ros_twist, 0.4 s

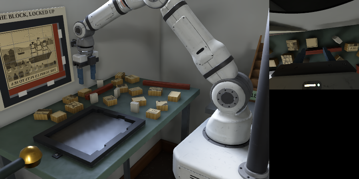R 675 81 78, 7 0 -100, 5 -100 1, 62. Base. Camera -201 803 461, 60 -71 -37, -78 -63 -4

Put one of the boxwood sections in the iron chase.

twist: {linear: {x: 0.020, y: 0.017, z: -0.022}, angular: {x: 0.01, y: -0.01, z: 0.00}}
gripper: {position: 0.062}
cmd_vel: {linear: {x: 0.000, y: 0.000}, angular: {z: 0.000}}
